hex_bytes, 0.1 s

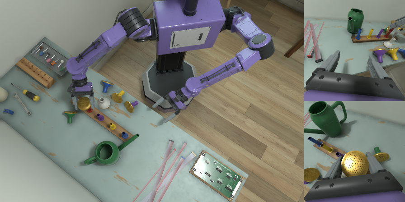R -327 1014 333, 2 75 -66, -100 0 -3, 69. L 50 1030 302, -74 47 -49, -55 0 83, 85. Camera 1928, 1 94 34, 100 -1 0

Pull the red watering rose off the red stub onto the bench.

82A8007D18008008005F9800800800800800800188
